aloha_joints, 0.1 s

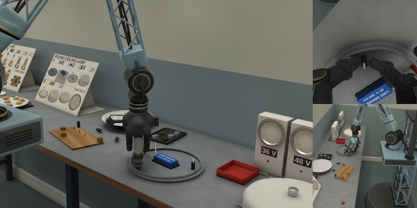R joints 37 30 6 135 6 13 -78, 460 -226 37, 7 4 -100, 76 64 8, 16, tips 0 -22 176, 30 96 175, 0 18 178, -30 96 176. Torso joints 449. Camera -480 -1001 570, 77 58 -27, 61 -80 2
[0.646, 0.527, 0.097, 2.351, 0.106, 0.234, -1.361, 0.11, 0.000, -0.022, 0.176, 0.030, 0.096, 0.175, 0.000, 0.018, 0.178, -0.030, 0.096, 0.176, 0.449]

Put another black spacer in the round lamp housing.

[0.646, 0.528, 0.097, 2.351, 0.106, 0.234, -1.361, 0.17, 0.000, -0.026, 0.176, 0.030, 0.116, 0.163, 0.000, 0.023, 0.178, -0.030, 0.116, 0.163, 0.449]
